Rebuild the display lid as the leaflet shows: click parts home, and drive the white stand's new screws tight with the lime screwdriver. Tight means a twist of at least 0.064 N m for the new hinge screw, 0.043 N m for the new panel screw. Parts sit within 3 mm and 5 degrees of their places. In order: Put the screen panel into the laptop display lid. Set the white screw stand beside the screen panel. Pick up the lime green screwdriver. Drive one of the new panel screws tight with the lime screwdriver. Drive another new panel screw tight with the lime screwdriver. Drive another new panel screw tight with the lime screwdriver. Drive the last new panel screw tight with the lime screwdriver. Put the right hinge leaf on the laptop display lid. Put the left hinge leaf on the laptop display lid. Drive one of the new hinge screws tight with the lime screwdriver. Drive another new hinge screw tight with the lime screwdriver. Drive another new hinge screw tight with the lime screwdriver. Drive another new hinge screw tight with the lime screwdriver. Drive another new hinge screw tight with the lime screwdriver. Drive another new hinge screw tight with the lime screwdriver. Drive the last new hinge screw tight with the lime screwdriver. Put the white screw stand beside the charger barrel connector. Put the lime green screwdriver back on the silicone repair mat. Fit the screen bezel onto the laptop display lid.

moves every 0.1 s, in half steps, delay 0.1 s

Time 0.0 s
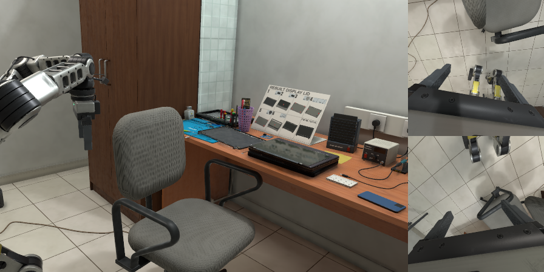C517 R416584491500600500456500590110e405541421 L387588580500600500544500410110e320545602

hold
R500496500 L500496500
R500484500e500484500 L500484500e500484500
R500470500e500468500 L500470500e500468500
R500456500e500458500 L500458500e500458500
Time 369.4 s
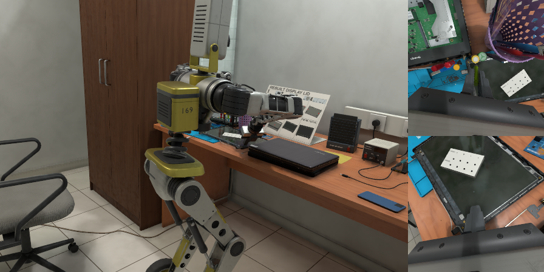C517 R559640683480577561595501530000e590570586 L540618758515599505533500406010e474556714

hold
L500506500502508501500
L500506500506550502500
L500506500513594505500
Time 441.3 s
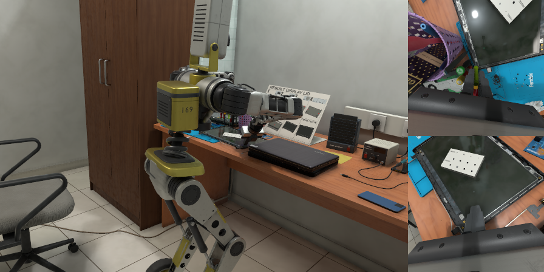C517 R559640683480577561595501530000e589571586 L541618758508600504400508501010e479558714

L498506499509622505500
L497506501509622505500e499498502
L497506501511624506500
L497506501511624506500
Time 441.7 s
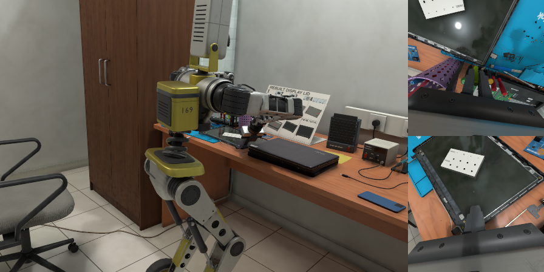C517 R559640683480577561595501530000e590571586 L541618758508600504438502579010e478558714

L497506501511622506500
L497506501510622508500
L499506502510624508500
L499506504510624508500
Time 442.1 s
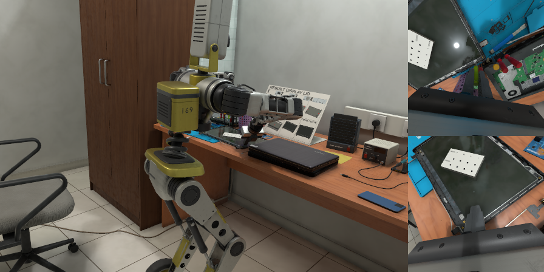C517 R559640683480577561595501530000e590571586 L541618758508600504523494597010e478558714

Re500500500 L497506503511622506500e502496501
L497506501511622506500
L499506502511624506500
L499506502510624508500
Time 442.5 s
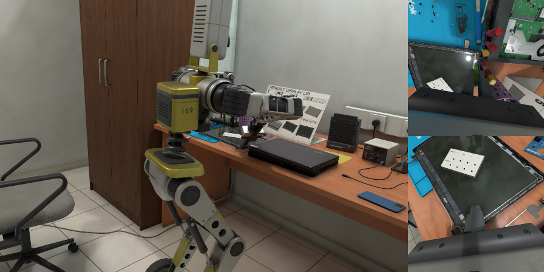C517 R559640683480577561595501530000e590571586 L541618758508600504594491531010e478558714

L499506502511622506500
L499506502511622506500
L499506504511622506500
L499506502511614506500
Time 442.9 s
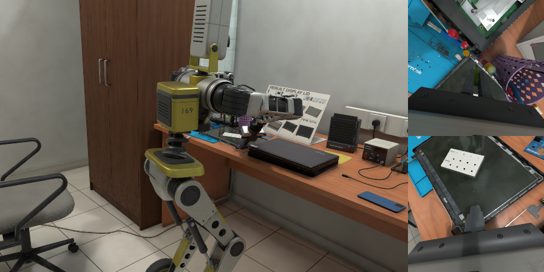C517 R559640683480577561595501530000e590571586 L541618759509600504589494455010e478559714

L499506502507574505500
hold
hold
hold
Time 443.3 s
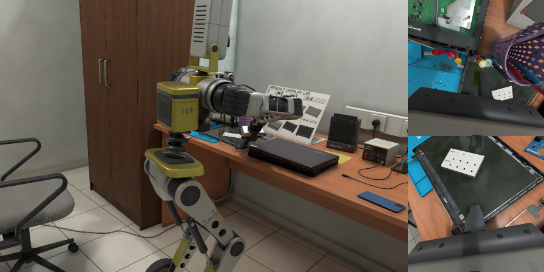C517 R559640683480577561595501530000e590571586 L541618759508600504571497430010e479559714

L499500502500492500500
L499496502498476499500
L499496502496448499500
L500498500494420498500e500492500
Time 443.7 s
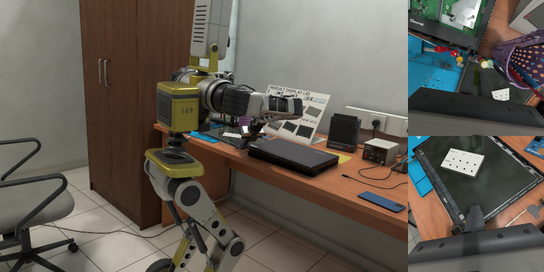C517 R559640683480577561595501530000e590571586 L541617759508600504584495446010e478559714

L500500500492398497500
L500500500491386495500
L500500500489382494500
L500500500491380495500
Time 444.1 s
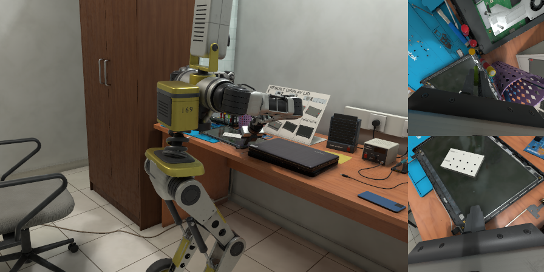C517 R559640683480577561595501530000e589570586 L541617759508600504597491524010e479558714

L501500498491380495500
L500500500491380495500
L499500502489380494500e499494502
L500502500489380494500
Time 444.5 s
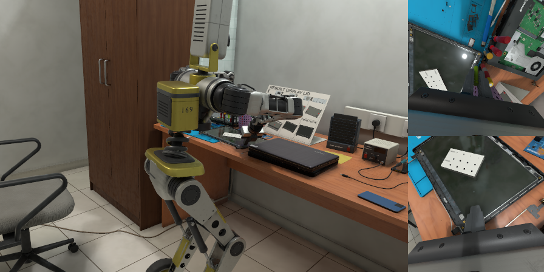C517 R559640683480577561595501530000e589571586 L541617759508600504541493591010e478558714

L501502498491380495500
L501502498491388497500
L500504500494428498500
L500508500
